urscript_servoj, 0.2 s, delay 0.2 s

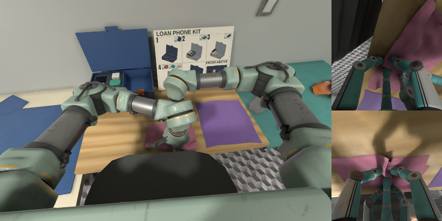R joints 81 24 -96 109 -120 101 -3, 382 -63 18, -22 2 -98, -54 -84 11, 22, tips 0 -19 146, 16 10 146, -17 10 147. L joints 73 3 -92 118 -148 118 132, 307 -60 15, 2 0 -100, 55 84 1, 20, tips 0 17 146, 15 -9 147, -16 -10 146. Torso joints 380. Base. Head -4 53. Camera 99 -6 546, 60 -4 -80, -7 -100 0
servoj([1.4083, 0.4236, -1.6701, 1.9042, -2.0949, 1.7655, -0.0600]) # right
rq_move(215) # right
set_thumb([0.000, -0.019, 0.146]) # right
set_index([0.016, 0.010, 0.146]) # right
set_middle([-0.017, 0.010, 0.147]) # right
servoj([1.2689, 0.0521, -1.6081, 2.0670, -2.5804, 2.0595, 2.2989]) # left
rq_move(219) # left
set_thumb([0.000, 0.017, 0.146]) # left
set_index([0.015, -0.009, 0.147]) # left
set_middle([-0.016, -0.010, 0.146]) # left
set_torso([0.380])
set_base([0.000, 0.000, 0.0000])
set_head([-0.0684, 0.9269])

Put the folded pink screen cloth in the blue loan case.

servoj([1.4062, 0.4194, -1.6751, 1.8850, -2.0934, 1.7632, -0.0733]) # right
rq_move(239) # right
set_thumb([0.000, -0.013, 0.146]) # right
set_index([0.011, 0.006, 0.146]) # right
set_middle([-0.010, 0.006, 0.147]) # right
servoj([1.2681, 0.0574, -1.6068, 2.0524, -2.5762, 2.0506, 2.2842]) # left
rq_move(242) # left
set_thumb([0.000, 0.011, 0.146]) # left
set_index([0.008, -0.005, 0.147]) # left
set_middle([-0.010, -0.006, 0.146]) # left
set_base([0.000, 0.000, -0.0006])
set_head([-0.0704, 0.9268])
